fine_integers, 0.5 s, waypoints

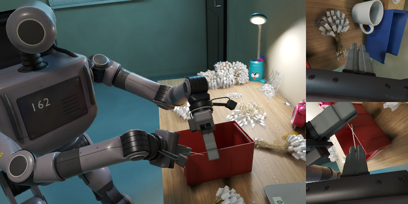R 551 170 175, 3 83 -56, 17 -56 -81, 1. L 625 203 172, 53 -37 -76, 42 -67 61, 5. Camera 1009 -353 685, -66 61 -44, 71 70 -10
55075,16961,17516,-21649,-1749,-1275,119,62460,20291,17238,23910,8026,5591,511

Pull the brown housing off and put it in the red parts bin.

55025,16907,17585,-21676,-1790,-1270,0,63028,20571,17238,23940,8010,5565,0
